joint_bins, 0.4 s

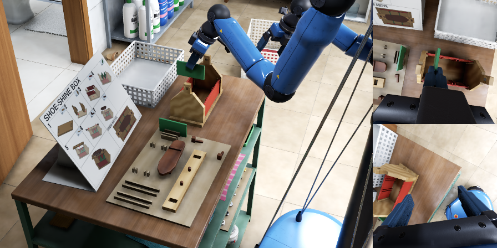R joints -5 -18 134 0 -91 -136, 398 -186 201, 42 4 -91, -56 -78 -29, 94. L joints -20 14 104 -13 -97 29, 569 95 227, 41 9 -91, 23 -97 0, 5. Torso joints 831. Base. Camera -273 1386 1152, 44 -66 -61, -83 -56 1

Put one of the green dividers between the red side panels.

128 128 128 128 128 128 255 116 126 83 123 171 150 0 128 128 128 128
